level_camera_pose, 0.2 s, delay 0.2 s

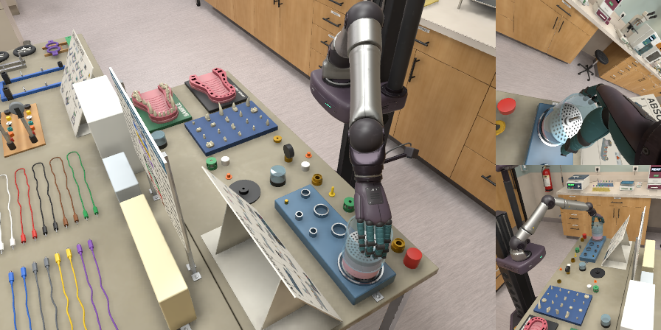R 260 742 558, -1 100 1, 9 1 -100, 96, tips 15 -14 122, 21 107 124, 4 104 126, -12 101 122, -28 100 104. Base. Camera 923, -3 67 74, 100 5 0
R565686390499600501509501400096t500500500i500500500m500500500r500500500l500500500 B500500500

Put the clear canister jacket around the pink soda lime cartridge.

R565695389499600501509501400089t499516504i500491503m501494500r500498500
